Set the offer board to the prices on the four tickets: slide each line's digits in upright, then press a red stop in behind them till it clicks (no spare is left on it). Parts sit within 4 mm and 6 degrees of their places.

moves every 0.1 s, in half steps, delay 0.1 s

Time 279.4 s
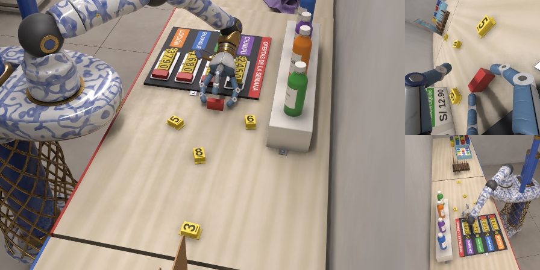C542 R509722537480549415511587547079t500450647i540523647m460523647e463642560

R499450492520500496500t500504500
R498460490529500492500t500504500
R498476490534500493500
R495488489536500492500
R495494489537502491500
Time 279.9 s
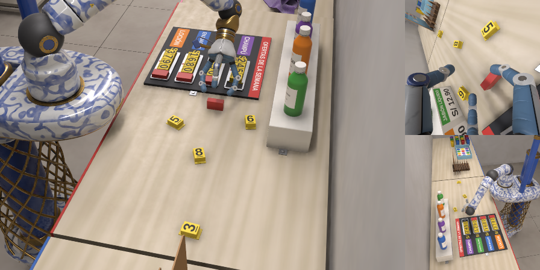C542 R508713535484568428515574566075t500455647i539523647m460523647e460619552

R497496488537502491500
R497496488536500492500
R497498488536500492500
R495498489537500491500
R497498488537500491500
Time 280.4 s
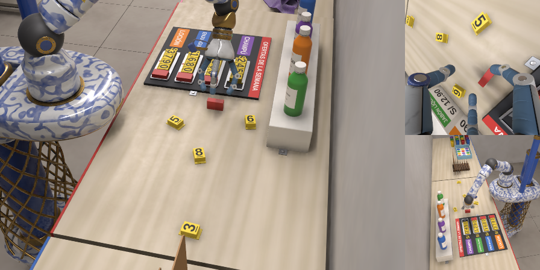C542 R508713533490588454520547586075t500455647i539523647m461523647e457603538

R497498488538500493500
R497498488538500493500
R497498488536502492500
R495498489536502492500
R496498491530500494500
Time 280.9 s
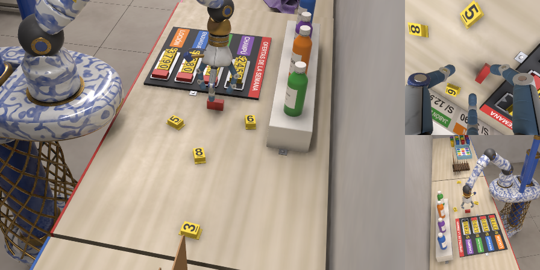C542 R507713531497599485523515596075t500455647i539523647m461523647e453594521

R499498492522500495500
R500500496514500496500
R499502498508500499500
hold
hold
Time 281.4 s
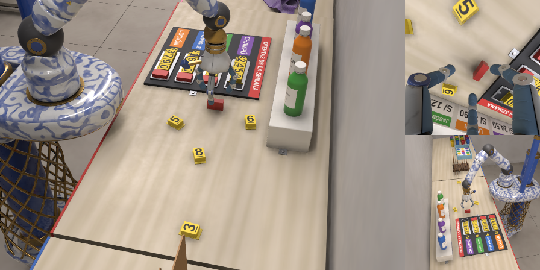C542 R507713530500600500523500597075t500455647i539523647m461523647e452592515

hold
R502532506519502494500
R506560508534504488500
R506556504528504490500
R502538504
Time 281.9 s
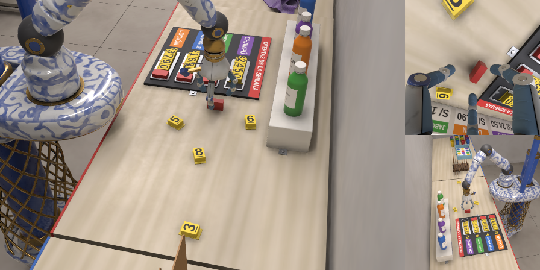C542 R508721532504599514524485596075t500455647i539523647m461523647e457597506

R500528504
R499528503
R503520501
R501512502
hold
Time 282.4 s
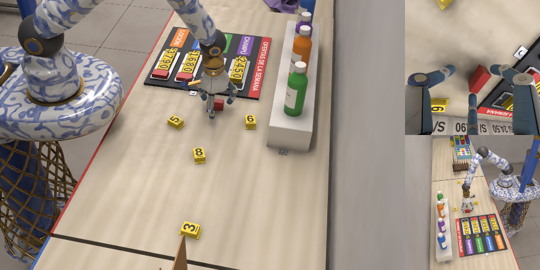C542 R508728533505598517524482595075t500455647i539523647m461523647e460601505

hold
R500500500
hold
Ri492495500m508495500
Ri491495502m509495502
Ri491495501m509495501
Ri491495501m509495501
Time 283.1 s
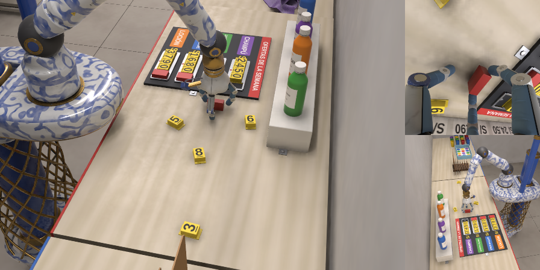C542 R508728533505598517524482595065t500455647i533519648m467519648e460601505

Ri489494500m510494500
Ri489494499m511494499
Ri488495498
Ri489497498m511497498
hold
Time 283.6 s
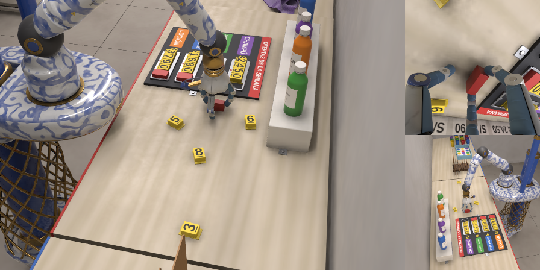C542 R508728533505598517524482595061t500455647i531516650m468516650e460601505

hold
R499492498
R498482496498500501500e488486514
R499472498490500502500e486480534
R498468501481500506500
R501464502477500507500
R500466500478500509500
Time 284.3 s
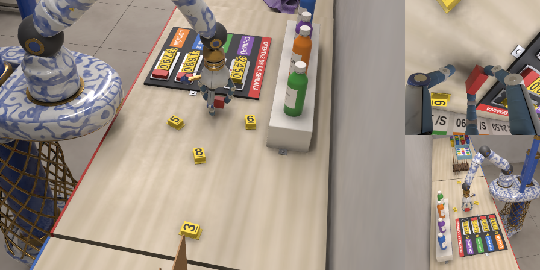C542 R508722532503600508524491597061t500455647i531515650m468515650e456596514

R502476499485500506500
hold
hold
hold
R500482500
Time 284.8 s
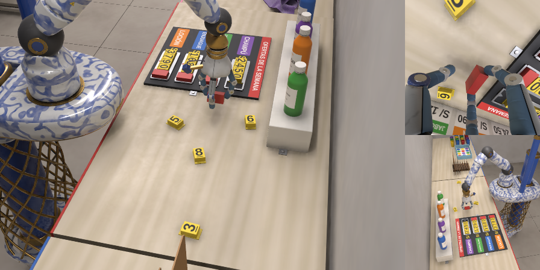C542 R508718532500600500524500597061t500455647i531515650m468515650e455595518

R501464502496500500500
R499450503490500502500
R500452504484500504500
R503468507474500506500
R502488510467500509500
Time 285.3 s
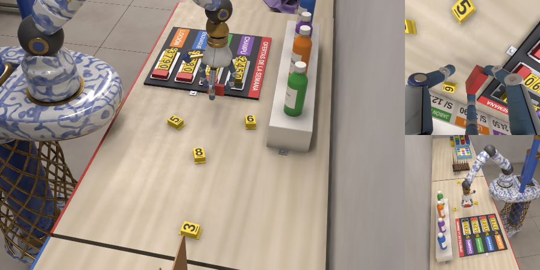C542 R508708533498600492524508597061t500455647i532515650m468515650e451592523

R503500512465500510500
R502502510464500508500
R501502508463500509500
R502502510463500509500
R502502510464500508500
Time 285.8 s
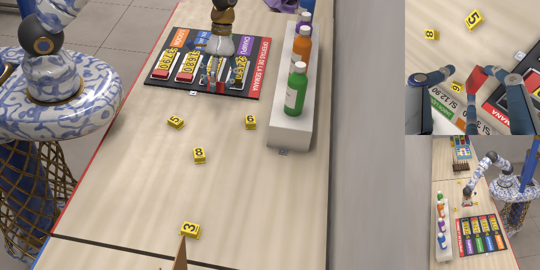C542 R508708534490592461523540589061t500455647i531515650m468515650e455601538

R501504508464500508500
R502514510463500509500
R502530510463500511500
R501546508465498510500
R500552506469498509500
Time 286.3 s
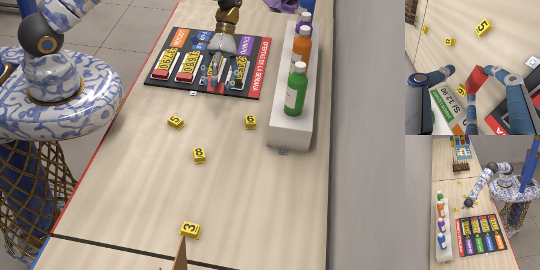C542 R509712536483573434518568571061t500455647i531515650m468515650e461619552

R500544506476500505500
R500532504484500502500
R500518500492500501500
R500508500
hold
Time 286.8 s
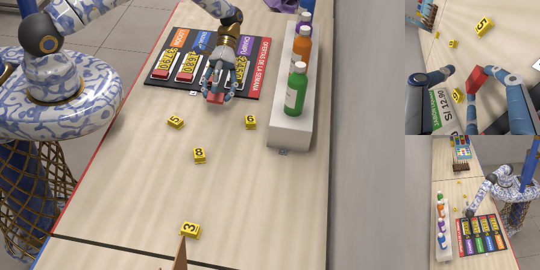C542 R509720537480561423515579559061t500455647i531515650m468515650e463633557

R500500500500498500500
hold
hold
R499514498
R499526498
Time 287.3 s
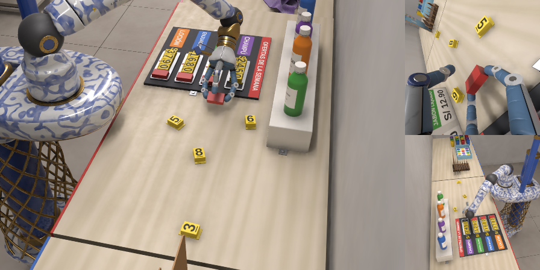C542 R509721537481561423515579559061t500455647i531515650m468515650e463633557

R500528500
R500520500
R500514500
R500508500
R500504500
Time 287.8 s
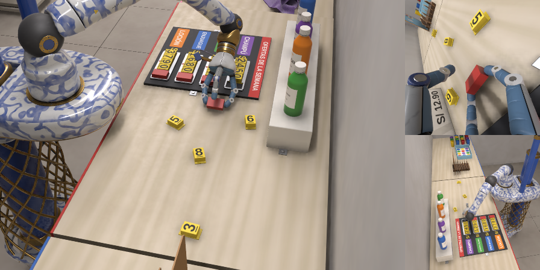C542 R509726537481561423515580559061t500455647i531515650m468515650e464637557

hold
hold
Ri492498499m508498499
R500498500i497499500m503499500
R500494500t500499500i501500500m499500500
R500492500t500498500i501501500m499501500
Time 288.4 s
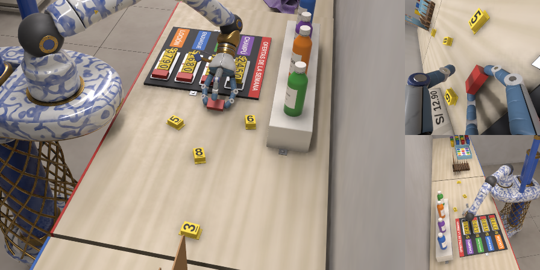C542 R509727537481561423515579559062t500455647i532515650m467515650e464637557

Rt500497500i501502499m499502499
Rt500497500i502502499m498502499
Rt500494500i504503499m495504499
Rt500494500i507506498m492506498
Rt500497500m494506498
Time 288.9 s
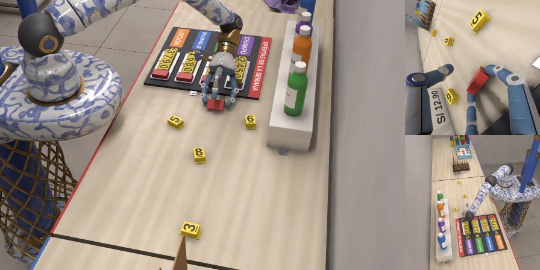C542 R509726537481561423515579559071t500450647i536518649m464518649e464637557

R499490498t500501500i504504498m498504498
R499474498t500503500i501502499m500501499
R499458498504502498500t500504500m501500499
R498448496512502497500t500504500
R497450493519500494500t500505500i499500500
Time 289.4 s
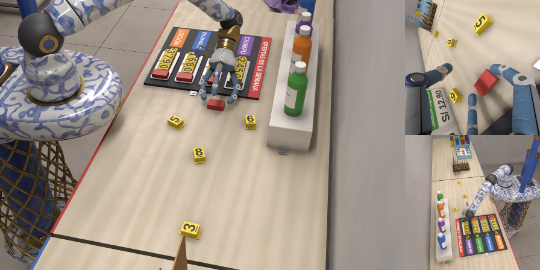C542 R509720537481562424516578561078t500451647i540523647m461522647e462628555

R495464489527500493500
R495480489534500493500t500502500
R497490488536500492500
R497494488536500492500
R497498488537502491500
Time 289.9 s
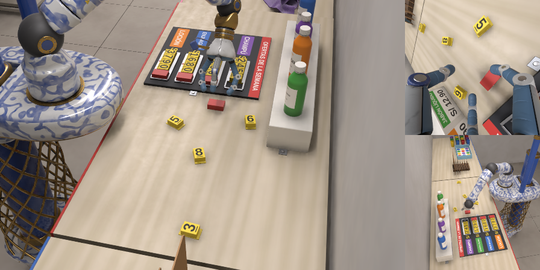C542 R508714534486581444520558579075t500455647i539523647m461522646e459609544

R497498488537502491500
R495498487536500492500
R495498487535500490500
R497498488536500492500
R497502488536500492500
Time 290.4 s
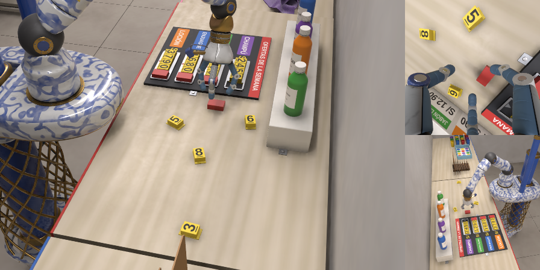C542 R507714532493596473524528593075t500455647i539523647m461522646e455597529

R497508488536500492500
R496514491531502491500
R499520492524500495500
R498520496514500496500
R499512498
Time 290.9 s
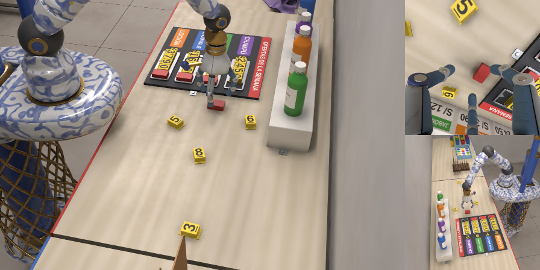C542 R507717530499600498524502597075t500455647i539523647m461522646e455594516

R499504498
R499502498
hold
hold
hold
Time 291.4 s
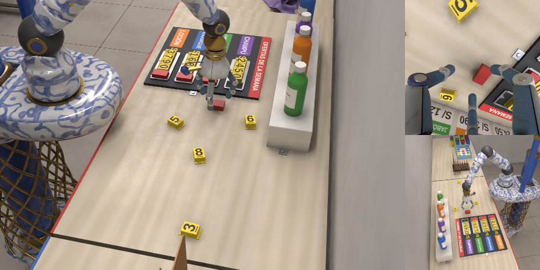C542 R507718530500600499524501597075t500455647i539523647m461522646e455595516

R506516510
R513534521
R511546517
R505544507502500499500e521528513
R500528500e512516508
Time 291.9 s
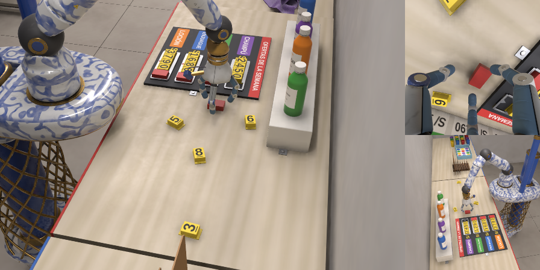C542 R509727533500600500525500597075t500455647i539523647m461522646e460601518

R500514500
hold
hold
hold
Ri492495499m508495500
Ri491495501m508496502
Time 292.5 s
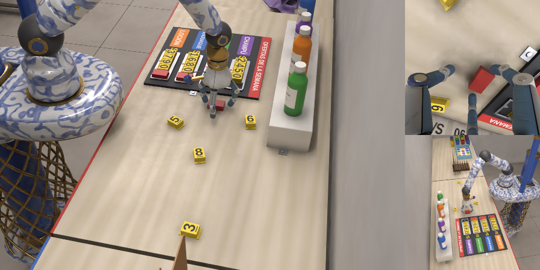C542 R509729533500600500525500597073t500455647i538522647m462522646e461602519

Ri491495501m508496502
Ri492495501m508495501
Ri491495501m509495501
Ri491495501m510495500
Ri489496500m512496500
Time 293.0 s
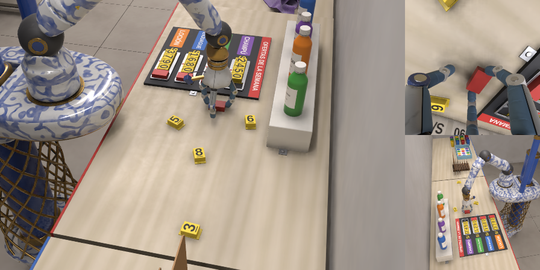C542 R509728533500600500525500597062t500455647i532516650m468516650e461601519

Ri488497499m511497499
hold
Rm511498498
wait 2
R501486502
R506468510
R520452533
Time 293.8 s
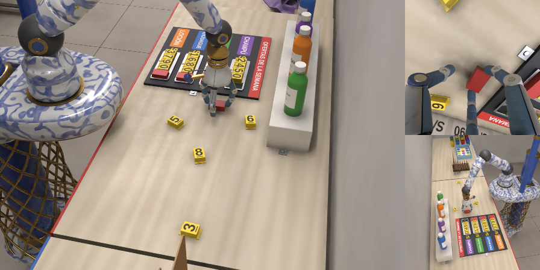C542 R510725534500600500525500597061t500455647i531516651m468516650e459600519

R533448558
R546462579
R552480589
R548492580
R536498561500502500500
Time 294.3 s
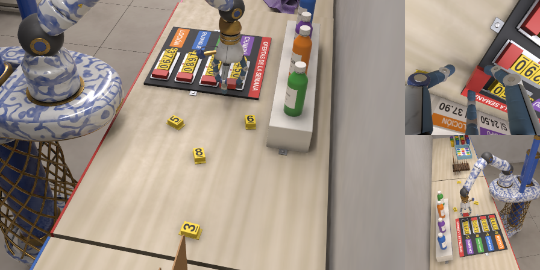C542 R520717553500600500525500597061t500455647i531516651m468516650e461604528

R522504538
R513510521
R506510508
R501506502
R500502500
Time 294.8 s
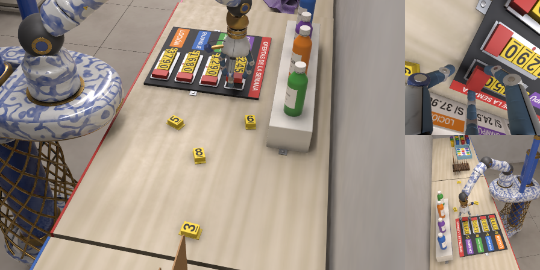C542 R524719559500600500526500597061t500455647i531516651m468516650e463609531

hold
hold
R499500498
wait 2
R500506500
R501514497
R501520497
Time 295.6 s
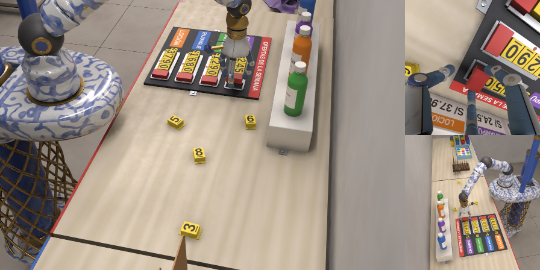C542 R524720559500600500526500597061t500455647i531516651m468516650e464610531

R499520498
R500518500
R500514500
R500510500
R500506500
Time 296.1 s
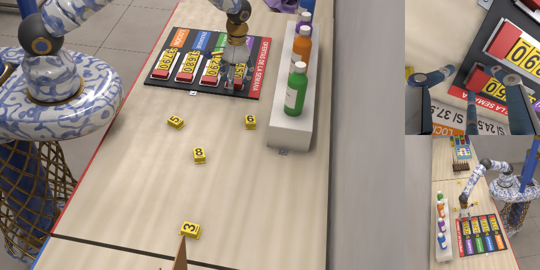C542 R524724558500600500525500597061t500455647i531516651m468516650e465612531

R500504500
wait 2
R500500500i494499499m506499499
Ri500500501m501500500
Rt500499500i501501500m499501500
R500498500t500498500i501501500m499501500
Rt500497500i501501499m498501500
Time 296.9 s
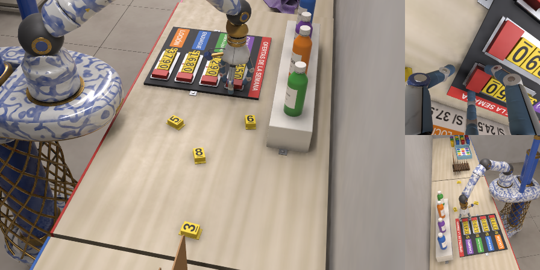C542 R524725558500600500526500597064t500454647i533516651m467516651e465612531

Rt500496500i502502499m498502499
R500494500t500492500i506505497m494505497
R501490502t500493500i508506497m492507497
R502486510t500496500i506506497m494505498
R508484525t500501500i503503498m498502499
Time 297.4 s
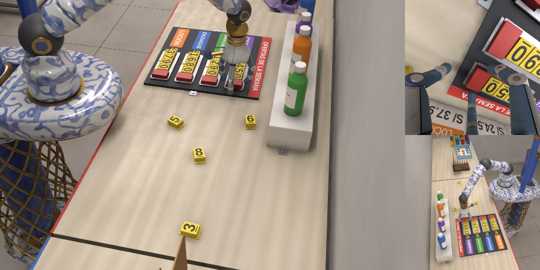C542 R524724559500600500526500597079t500446647i539521648m460522648e465612532

R520484552t500503500i500501499m501500499
R526490574t500504500
R522500562t500505500i499500500
R513506536t500505500
R505506513t500505500
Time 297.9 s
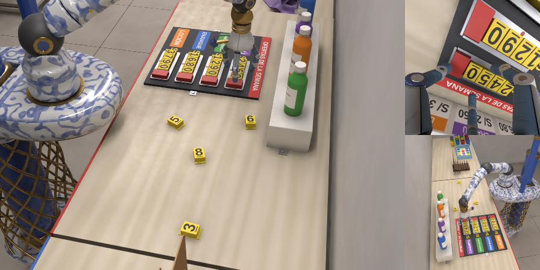C542 R528721572499600500526500597078t500451647i540523647m461522647e466619539

R502506504
hold
hold
hold
R499512498
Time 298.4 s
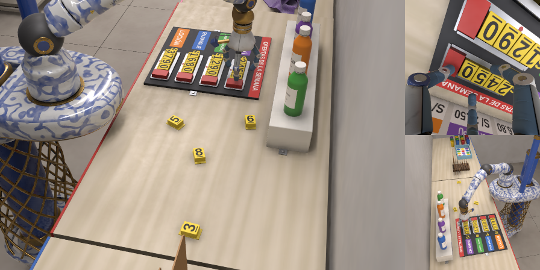C542 R529722573500600500526500597075t500455647i540523647m461522647e467619539

R499524498
R500528500
R500532500
R501532502
hold
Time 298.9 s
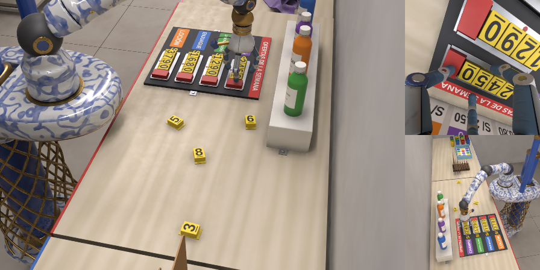C542 R529724573500600497526503597075t500455645i540523647m461522647e467622541

Rt500500502
hold
R500522500508498499500t500497503i502501500m497502500
R500502500t500491503i506504500m494504500
R500476500t500489502m494504500
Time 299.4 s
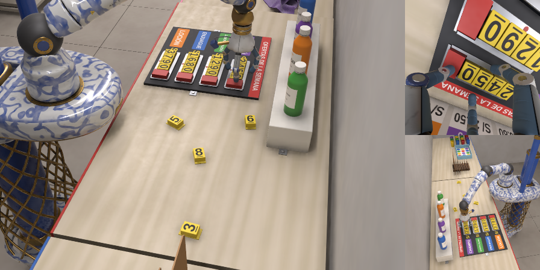C542 R529724573499600497525504597078t500454647i541524647m458524647e467622541

R500460496t500488501
R498454490t500497499
R492472464t500502499
R484488435
R475490402
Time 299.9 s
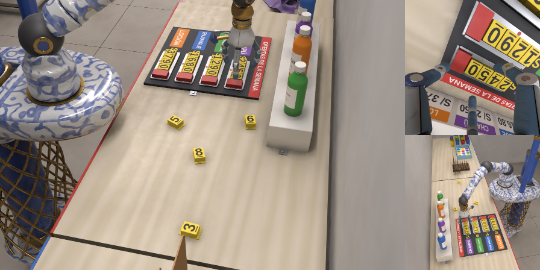C542 R527717566500600500525500597090t500446647i545526647m454526647e464612535

R470484380
R469474372
R468466370
R466462371
R467462373
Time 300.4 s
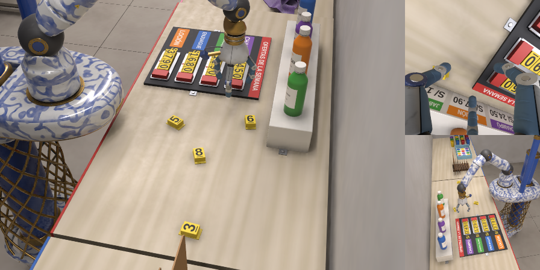C542 R519710533501600500525500597090t500447647i545526647m454526647e457597516

R470466380
R474470390
R480476415e474480469
R485484443
R493492473
